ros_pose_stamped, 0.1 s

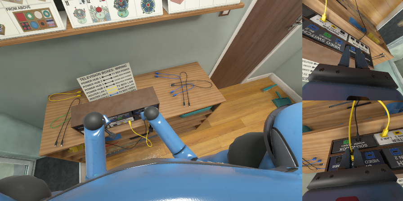R 452 -45 114, 41 6 -91, -14 99 0, 13. L 381 219 202, 27 17 -95, -54 84 0, 21. Base. Camera 99 -11 873, 52 -9 -85, -17 -99 0
right_pose: {position: {x: 0.4518, y: -0.0449, z: 0.1137}, orientation: {x: -0.068, y: 0.975, z: 0.015, w: 0.212}}
right_gripper: {position: 0.0129}
left_pose: {position: {x: 0.3811, y: 0.2194, z: 0.2016}, orientation: {x: -0.281, y: 0.946, z: 0.043, w: 0.154}}
left_gripper: {position: 0.0207}
base: {forward: 0.0000, left: 0.0000, turn_left: 0.000}

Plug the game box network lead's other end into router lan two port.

right_pose: {position: {x: 0.4498, y: -0.0455, z: 0.1144}, orientation: {x: -0.067, y: 0.974, z: 0.014, w: 0.214}}
right_gripper: {position: 0.0249}
left_pose: {position: {x: 0.3804, y: 0.2192, z: 0.2021}, orientation: {x: -0.281, y: 0.946, z: 0.043, w: 0.154}}
base: {forward: -0.0002, left: 0.0000, turn_left: 0.000}
